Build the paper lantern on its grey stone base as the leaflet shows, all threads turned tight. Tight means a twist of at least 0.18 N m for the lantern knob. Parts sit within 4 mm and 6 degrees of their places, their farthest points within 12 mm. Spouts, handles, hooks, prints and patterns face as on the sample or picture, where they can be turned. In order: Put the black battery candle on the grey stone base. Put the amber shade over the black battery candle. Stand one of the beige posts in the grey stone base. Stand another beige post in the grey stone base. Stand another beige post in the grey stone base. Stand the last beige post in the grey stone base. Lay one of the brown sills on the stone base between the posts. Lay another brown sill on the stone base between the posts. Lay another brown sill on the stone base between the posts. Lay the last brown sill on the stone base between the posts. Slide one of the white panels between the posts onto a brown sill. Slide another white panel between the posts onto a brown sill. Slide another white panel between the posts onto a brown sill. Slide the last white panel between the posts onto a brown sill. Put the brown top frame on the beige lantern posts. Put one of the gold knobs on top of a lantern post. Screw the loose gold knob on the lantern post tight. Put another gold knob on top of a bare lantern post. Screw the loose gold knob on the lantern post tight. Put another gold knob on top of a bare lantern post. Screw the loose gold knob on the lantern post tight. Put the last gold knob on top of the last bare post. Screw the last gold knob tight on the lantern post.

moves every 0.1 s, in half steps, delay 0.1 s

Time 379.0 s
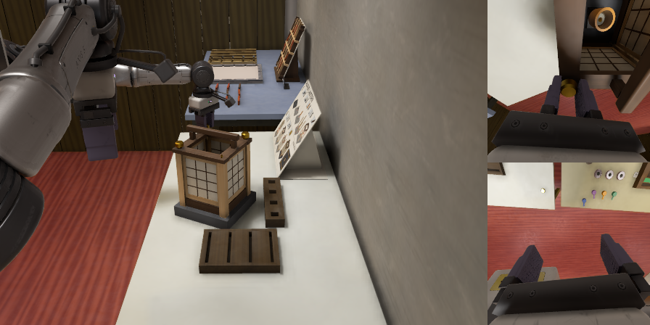C527 R451574403500600500524500403094e446552325 L467654611500600500439500421025e387602593

L500500500500550500500
L500500500500596500500
L500500500500620500500
L500500500500624500500
L500500500500624500500
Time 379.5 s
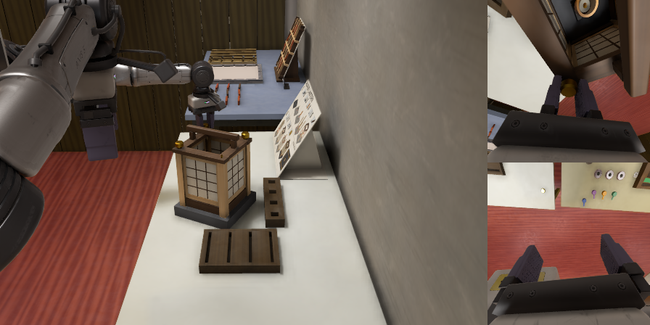C527 R451574403500600500524500403094e446552325 L467654611500600500406500465025e387602593

L500500500500624500500
L500500500500624500500e499488504
L500500500500624500500
L500500500500626500500
L500500500500626500500
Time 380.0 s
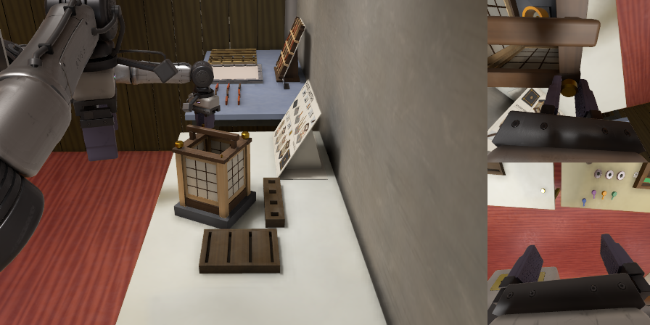C527 R451574403500600500524500403094e446552325 L467654611500600501427500568025e387599594

L500502500500626500500
L500502500500624500500
L499502499500624500500
L499502499500626500500e500490503
L500502500499626501500
